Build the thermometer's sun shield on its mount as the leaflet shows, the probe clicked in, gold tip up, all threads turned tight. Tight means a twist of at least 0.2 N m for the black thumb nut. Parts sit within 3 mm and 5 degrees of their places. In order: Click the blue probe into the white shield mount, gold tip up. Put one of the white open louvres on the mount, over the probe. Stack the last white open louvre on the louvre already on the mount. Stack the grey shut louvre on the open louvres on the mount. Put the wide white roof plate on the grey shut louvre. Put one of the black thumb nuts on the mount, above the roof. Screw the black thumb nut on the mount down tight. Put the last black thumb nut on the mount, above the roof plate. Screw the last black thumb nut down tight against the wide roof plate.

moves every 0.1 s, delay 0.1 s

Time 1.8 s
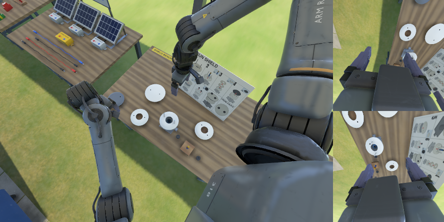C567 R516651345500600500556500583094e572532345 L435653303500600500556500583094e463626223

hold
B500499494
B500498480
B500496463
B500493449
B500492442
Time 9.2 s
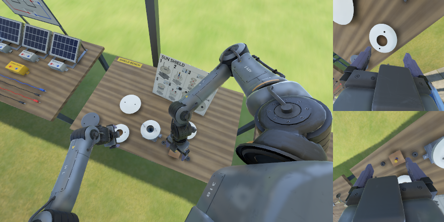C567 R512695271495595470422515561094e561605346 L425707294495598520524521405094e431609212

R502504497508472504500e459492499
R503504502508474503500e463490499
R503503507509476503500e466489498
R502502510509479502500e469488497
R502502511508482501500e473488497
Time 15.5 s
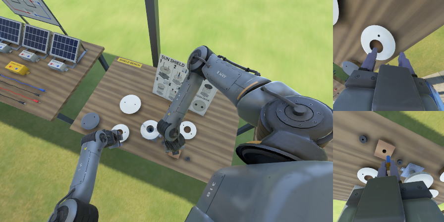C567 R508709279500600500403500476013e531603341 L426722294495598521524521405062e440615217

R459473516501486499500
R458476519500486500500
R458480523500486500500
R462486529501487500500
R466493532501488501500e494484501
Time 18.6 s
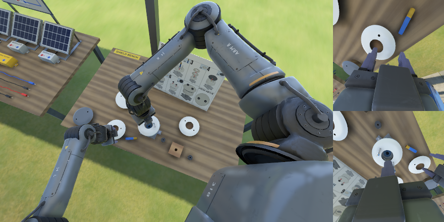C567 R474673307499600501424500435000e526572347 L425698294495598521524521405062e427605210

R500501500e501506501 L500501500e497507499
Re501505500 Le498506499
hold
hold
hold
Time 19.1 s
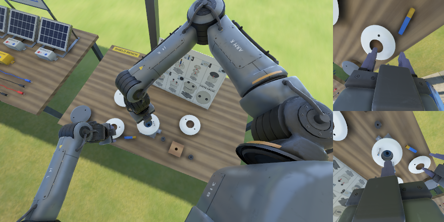C567 R474668307499600501424500435000e527570348 L425693294495598521524521405062e425603209

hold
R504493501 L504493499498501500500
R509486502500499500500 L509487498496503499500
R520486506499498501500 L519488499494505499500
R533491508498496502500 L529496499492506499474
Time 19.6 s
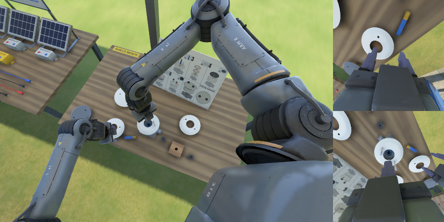C567 R477664308499600500425499434000e529568349 L428689293496598517522517404062e426602210

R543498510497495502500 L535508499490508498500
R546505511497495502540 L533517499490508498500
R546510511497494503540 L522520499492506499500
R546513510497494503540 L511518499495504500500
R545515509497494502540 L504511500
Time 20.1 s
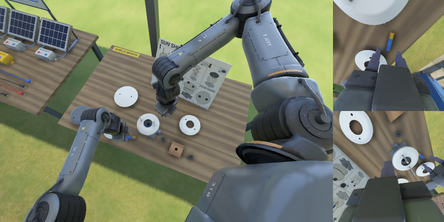C567 R500665314494600495432492427000e558569354 L443696293500600501509501400037e436602223

R544517509497494502540
R543520509497494503540
R543522510497494503540
R542524509496495502527
R539526509496495502500
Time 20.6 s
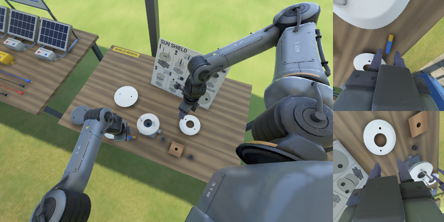C567 R525676319491599488441485421056e591573348 L444697293500600500508500400036e439603225

R534529507497494502500
R528530505498495502500
R518527502
R509521501
R502511500500499500500
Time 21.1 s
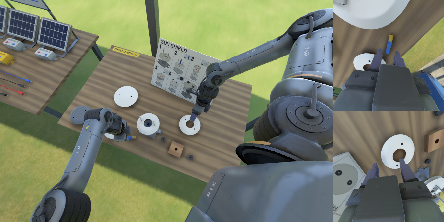C567 R540691322489598482448479417062e603574342 L444697293500600500508500400036e439603225

hold
hold
hold
L500508500499502500500
L500516501499503500500
L501519501500502500500
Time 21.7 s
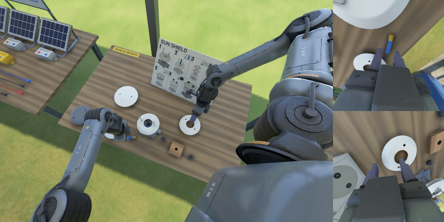C567 R540693322489598482448479417062e602574343 L444699293500600500507500400036e440604225

L501519501
R500500500 L500519501
L500517500
L500509500
hold
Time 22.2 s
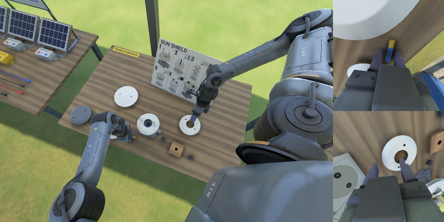C567 R540693322489598482448479417062e602574343 L444709293500600499505499400036e446607228

hold
L500500500500500500464
hold
hold
hold
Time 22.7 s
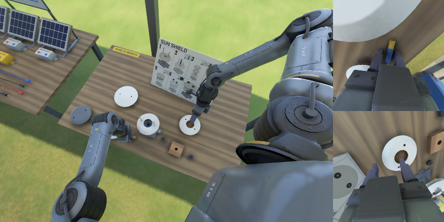C567 R540693322489598482448479417062e602574343 L444710294500600500505500400034e446608228

hold
hold
L500499500
L500494500
L499488500
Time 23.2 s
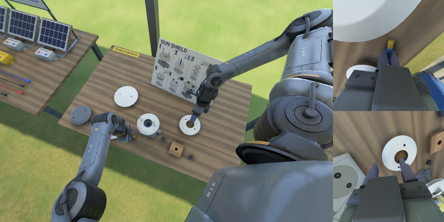C567 R540693322489598482448479417062e602574343 L444709293500600500505500400013e446608228

L499484500
L500483500
L500485500
L500488500
L500492500
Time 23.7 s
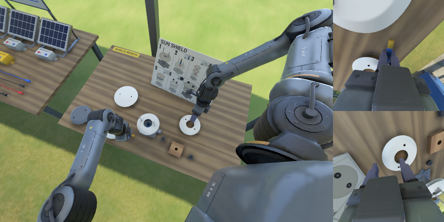C567 R540693322489598482448479417062e602574343 L444701293500600500505500400013e441605226

hold
hold
hold
R499491500498502501500 L501489500500500499500
R498481501496503503500 L503476501500498497500
R495470503492507506500e527494482 L508463504501495493500e483479498
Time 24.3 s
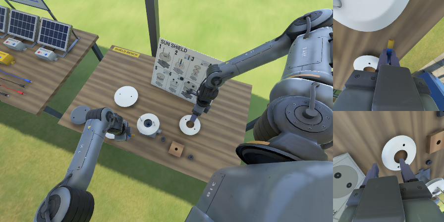C567 R540691322488598481447478418062e604574342 L444698293500600500505500400013e440603226

R491461504488511509500e532494476 L516455506501492489500e481471498
R487456504486512512500e531495474 L525453507501491486500e485471501
R484455505485513513488e526496476 L533456511502490485500e489472500
R480455507485513514500e521498479 L540461514503489485500e491475499
R477457508487512515500e517501482 L544467515503489485500e494482499
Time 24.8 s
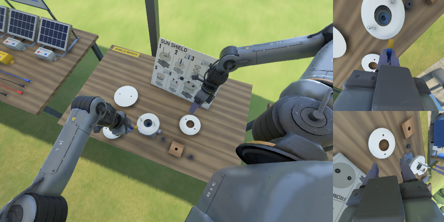C567 R534670324466587465439451437062e619570330 L455674298520598505520500402013e431589225

R477464506489510513500 L548473516503489485500e499497500
R479473505492508510500 L551478518504490485500e502508498
R484487503495505506500 L552484519506490486500
R490499500 L552488520506489486500
R494502500 L553494520506489486500
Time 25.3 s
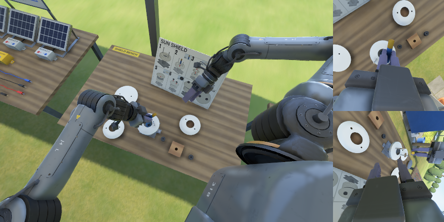C567 R523653327444571458442430458050e624571325 L482659307544588519540500408013e431588224

L553500521507489487500
R501500500500501500500 L549508520508490489500e518537497
L542515516507492491500
L528520510504495494500
L514520505502498497500
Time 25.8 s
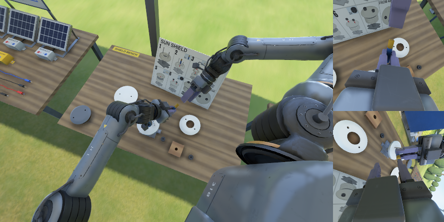C567 R522653327443571459442429459050e624571326 L509661319557573539557500418013e440606224

L504513502
hold
hold
hold
R496503497501500500500
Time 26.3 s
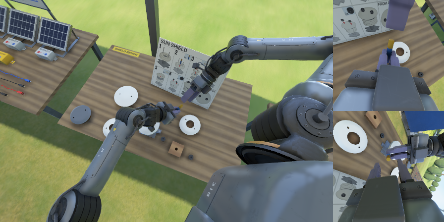C567 R522653327443571459442429459050e624571326 L513667320558570541558500419013e443610224

R492506494
R491507493501500499500
R492508494
R492510494
R491511494
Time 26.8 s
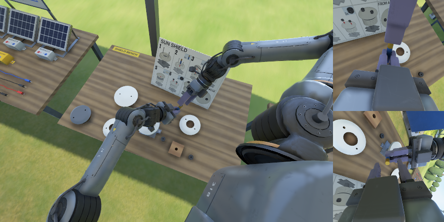C567 R518657324444572460442431458050e621571328 L513667320558571541558500419013e443610224

R491510494
R493509495
R497505497
hold
R500500500
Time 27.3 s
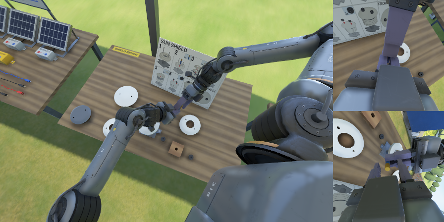C567 R515661321444572460442431458050e617572333 L513667320558571541558500419013e443610224

R500500500500501500460
R500500500500501500460
R500500500500500500460
R500500500500500500460
R500500500500500500471
R499499499
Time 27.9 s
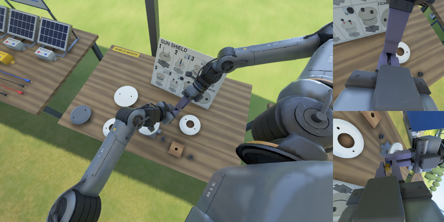C567 R515662322443572460441431458015e617572332 L513667320558570541558500419013e443610224

L501501501
hold
hold
hold
L501501500500499501523
hold
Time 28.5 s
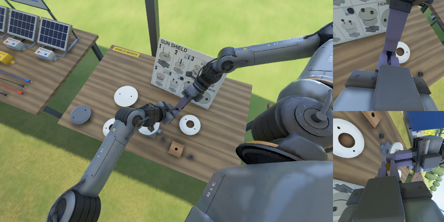C567 R515662322443572460441431458013e617572332 L513667320558570541558500419013e442610224

hold
L501501501
hold
hold
L497498499
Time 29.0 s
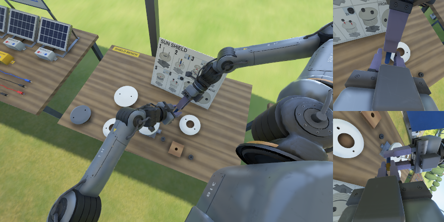C567 R514662321443572460441431458013e617572332 L513667320557571542559500419036e443610224

L494494496
L492490494
L491488493
L491488493
L491490495
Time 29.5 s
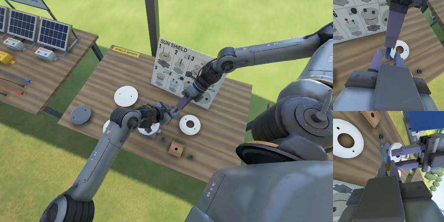C567 R514662321443572460441431458013e617572332 L509662317557571542559500419036e439609221

L494493496
L498497498
hold
hold
hold
L494494496
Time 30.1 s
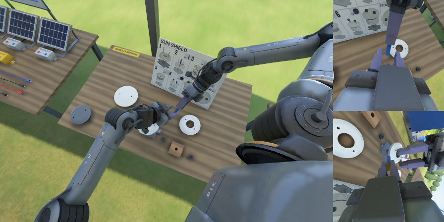C567 R514662321443572460441431458013e617572332 L507660316557571542559500419036e437608220

L488488492500501500500
R499500500 L478487489499502502500
R499499500 L470490487498503505500
R495493501502498499500 L460497486497505508500
R488488502503494497500 L453504484496507512500
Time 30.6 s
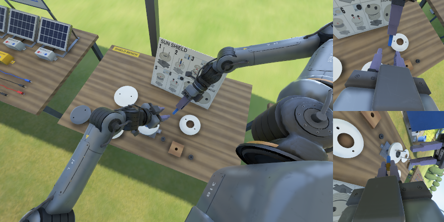C567 R514661321444572460441431458013e617572332 L496655310555574538556502417036e431604216

R478487502506488493500 L450509485496508514500
R470490502510482489500 L449513487496508514526
R465494501514478487500 L449516487497508514500
R462498500516476488500 L449518487497508515500
R461503496517475489500e414488528 L450520488498508515500e494483500
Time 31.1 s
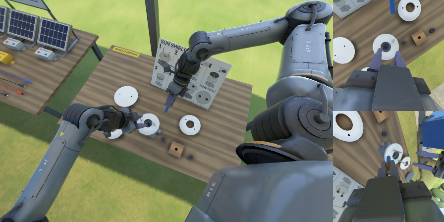C567 R499656322470587462449451429013e596571346 L468662302538589526541508409045e424592214

R461508493518476491500e412485518 L452522490499508515500
R464513489519476493500e415488507 L452523490499508515500
R468517484519476494500e419495498 L454525490500508515500
R472519481518477497500e429501491 L455527492501508514500
R478520480516480499500e440501487 L456529493501507514500
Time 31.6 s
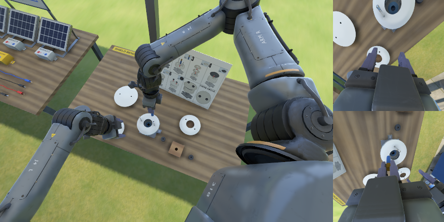C567 R479662316495599488485487402013e548565353 L441674296515597519523516404062e421586213

R487518482511487499500e458505489 L461531495501506513500
R492513486505495500500e475506492 L468532497502506511500
R497507493 L481529498502504507500
R500502498500499500500 L491521500501501503500
L497512501
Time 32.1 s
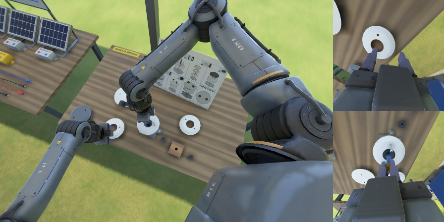C567 R474670309497600501501501400013e528568348 L424691293498598521509521403062e422590212

hold
hold
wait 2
R499503499
R499507498
R499511499
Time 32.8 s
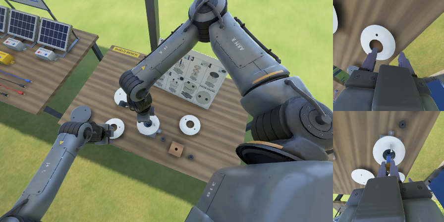C567 R474670309497600501502501400013e528568348 L424693293498598521510521403062e423592213

R500514500
R501516500
R500517499
R499514499
R500510500
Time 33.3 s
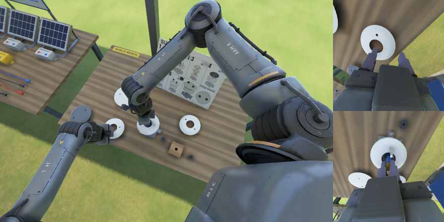C567 R474678308497600501502501400013e526573347 L424693293498598521510521403062e423592213

R500510501
R500512501
R500511500
R500510499
R500509500
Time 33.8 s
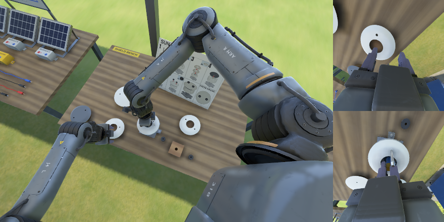C567 R474684309497600501502501400013e525576347 L424693293498598521510521403062e423592213

R501512500
R501513500
hold
hold
R501508500
R501504500
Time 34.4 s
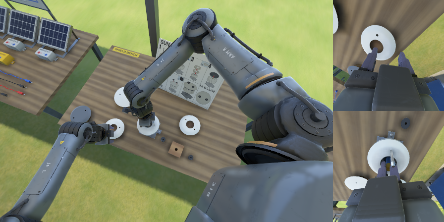C567 R474685308497600500502501400013e525577346 L424693294498598521510521403062e423592213

R501501500
R501498500
R501497500
hold
hold
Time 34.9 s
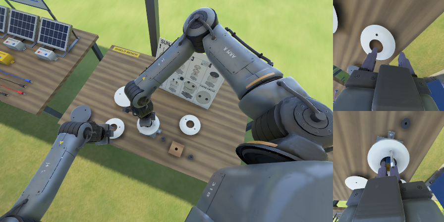C567 R474685308497600501502501400013e526577347 L424693293498598521510521403062e423592213

hold
R500497500500500499514
hold
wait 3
R501500500
R501499500 L500499500
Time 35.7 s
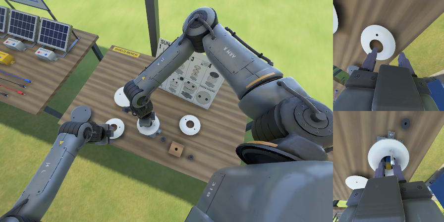C567 R474684308497600501502501400027e525576347 L424693293498598521510521403062e423592213

R501491500 L501490500500499500500
R500483500 L501480499500497500500
R499477500 L502474498500496500500
R500474500500501500500e504482503 L503473497500495500500
R502468500499503500500 L504483498500495500500
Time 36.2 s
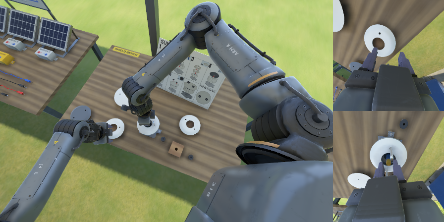C567 R474677308497600501502501400027e527573347 L424685293497598521513521403062e421589211

R504462501498505500500 L503498500500496500500
R510457502497508500500 L502514502500496500500
R516456503496510499500 L501527503499495500500
R525465505496510499500e534481507 L501528503500496500500
R532477506496510500535e539481505 L500521503500498500500
